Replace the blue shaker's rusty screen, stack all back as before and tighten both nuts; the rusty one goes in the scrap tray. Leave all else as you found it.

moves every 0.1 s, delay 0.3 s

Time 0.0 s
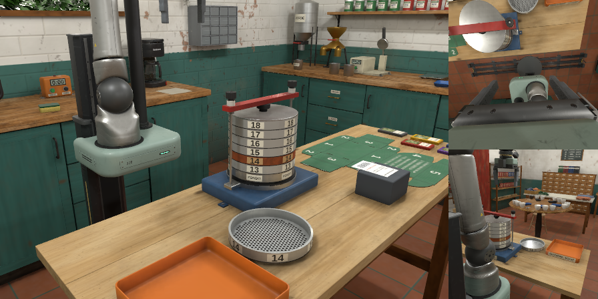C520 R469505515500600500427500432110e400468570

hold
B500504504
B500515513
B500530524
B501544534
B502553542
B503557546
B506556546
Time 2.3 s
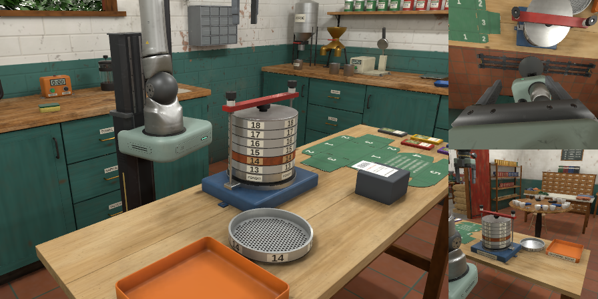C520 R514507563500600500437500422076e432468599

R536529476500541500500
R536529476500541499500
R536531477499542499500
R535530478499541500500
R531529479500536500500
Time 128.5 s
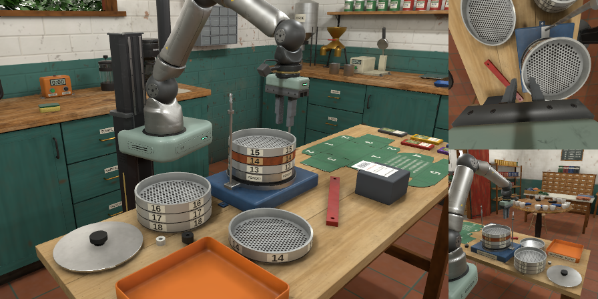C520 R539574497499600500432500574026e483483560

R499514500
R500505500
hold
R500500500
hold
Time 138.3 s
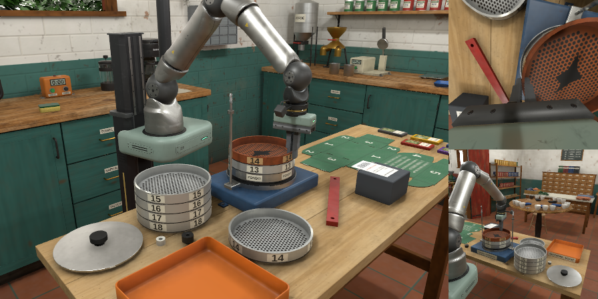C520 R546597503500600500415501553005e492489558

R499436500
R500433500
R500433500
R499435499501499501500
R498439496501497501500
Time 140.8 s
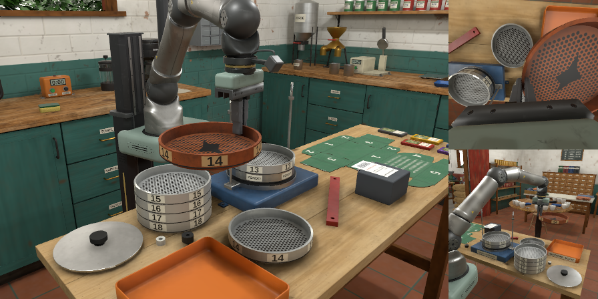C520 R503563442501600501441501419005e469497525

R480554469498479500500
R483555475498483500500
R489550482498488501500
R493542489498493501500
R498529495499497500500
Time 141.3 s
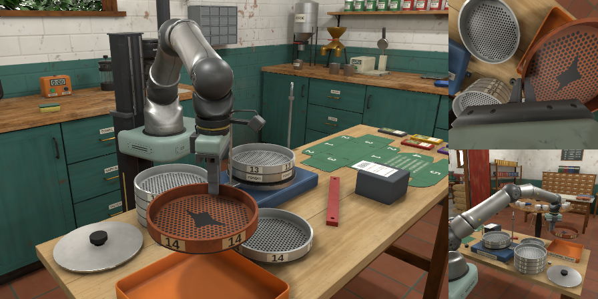C520 R490590423500600502484502401005e464517508

R500517498499499500500
R501507499
hold
hold
R500498500498500500500
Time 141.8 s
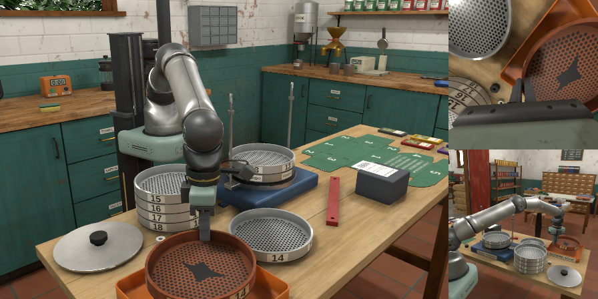C520 R486611418500600502497502400005e462530501

hold
hold
R500507497
R500515496498500500500
R500523497
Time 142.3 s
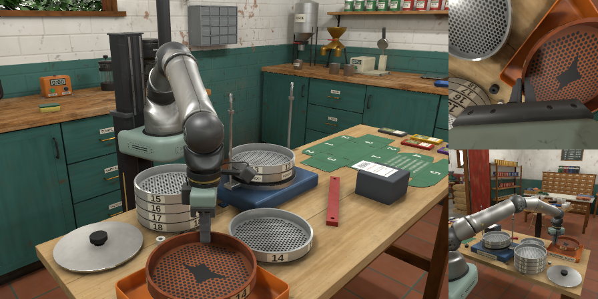C520 R486611418500600501497501400005e463529502

R500525499
R500521500
R500512500
R500505499
hold
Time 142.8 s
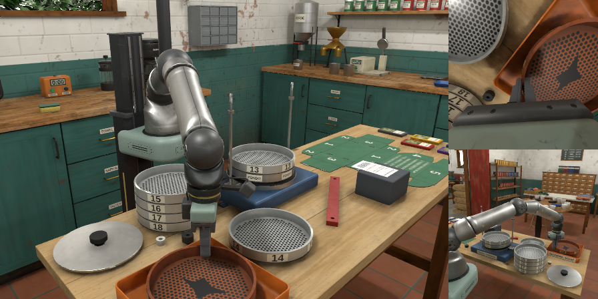C520 R486621417500600500497500400005e463534500

hold
hold
R500500500500500500521
hold
R500500500
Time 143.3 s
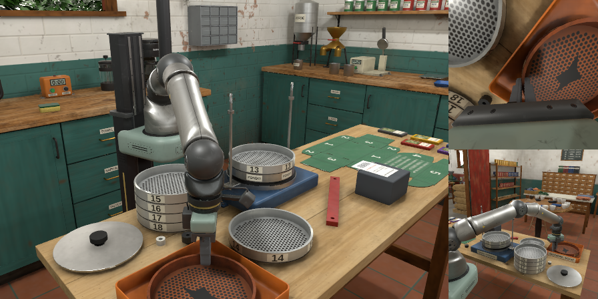C520 R486625417500600500497500400005e463536499

hold
R500499500
R500492500
R501484500
R503479502500501500500
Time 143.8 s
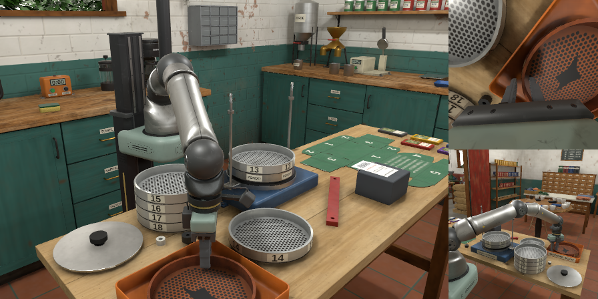C520 R486624417500600500497500400026e463536499

R508478507500503500500
R520482517500509500500
R534489527500514500500
R545494536500518500500
R550495541500521500500
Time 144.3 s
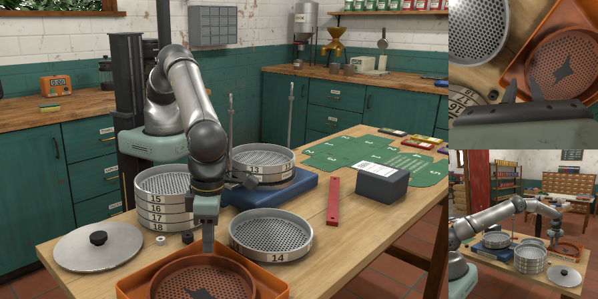C520 R489615419500600500493500400026e464531501

R552496543501521500500
R552498543501521500500
R552499543500522500500
R552499542500522500500
R547502538500519500500
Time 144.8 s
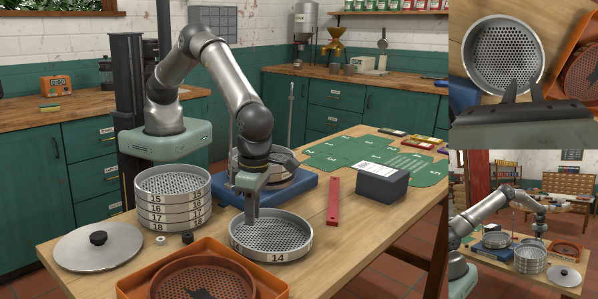C520 R515612440500600500458500409026e477517513

R539504532500516500500
R526506521500511500500
R513508510501506500500
R504506503
R501502501
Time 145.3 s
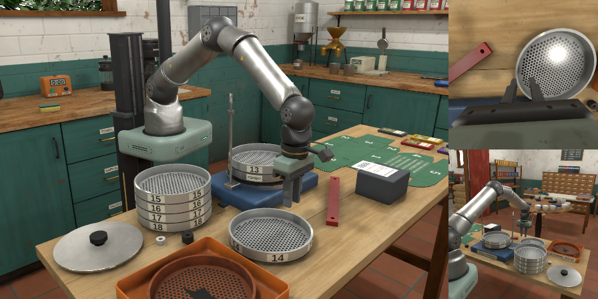C520 R540613460500600500429500429026e493513526

hold
hold
R500505500
R500511500
R499519499
R499524499
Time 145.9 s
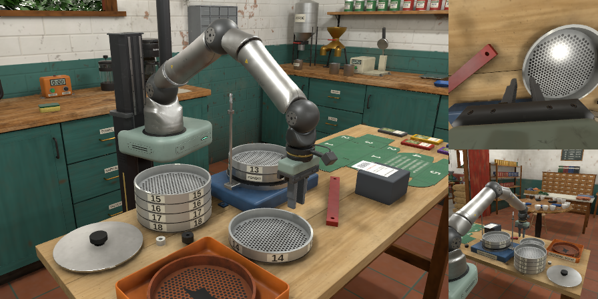C520 R542615462500600500427500432026e495515527

R500520500
R500513500
R500506500
R500502500499500500474
hold
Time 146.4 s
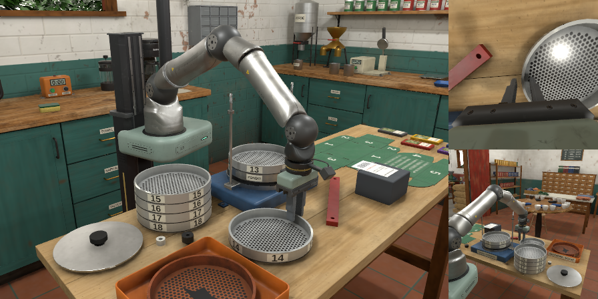C520 R542624462500600501427500432026e497520525

R500500500500500500500
hold
R500499500
R500494500
R500485500
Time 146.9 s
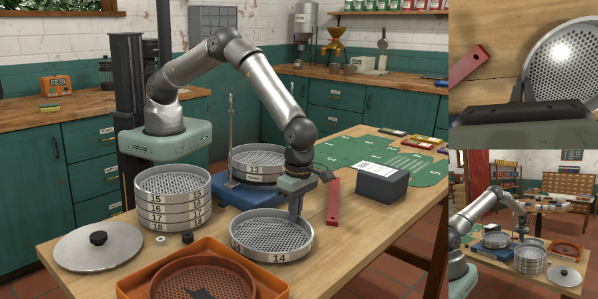C520 R542626462500600500427500432004e497520525

R500470499
R500456500
R500444500
R500436499
R500432499
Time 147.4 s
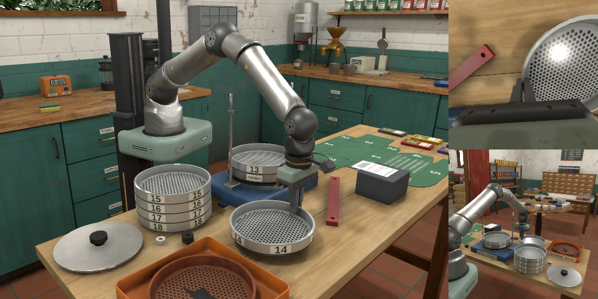C520 R542617462501600501427501432004e495517526

R500431500
R500431501499501501500
R500432503499503501500
R501433509499508501500
R501435515499513501500
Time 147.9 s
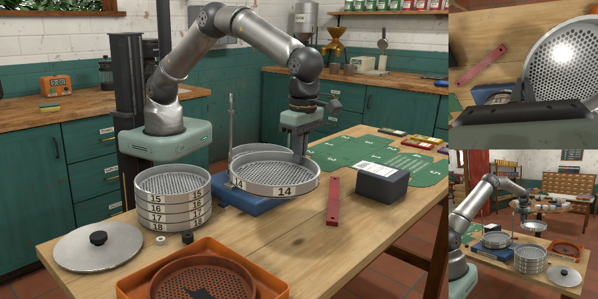C520 R542581462500600500426501432004e490504532

R502442521499518500500
R503452526500523500500
R502464528500525501500
R502474529500525501500
R502483529500525501500
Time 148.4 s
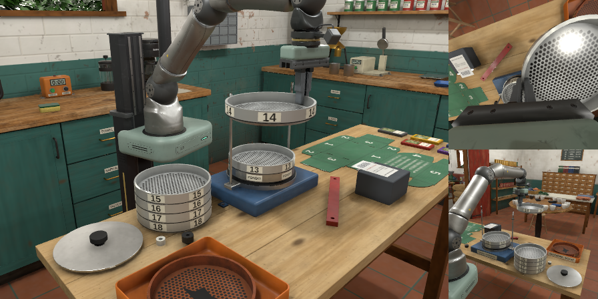C520 R542547470501600500412501453004e486495540

R502488529499526501500
R503493529499526501500
R502496529500525501500
R502500528500525502500
R502503528500525502500
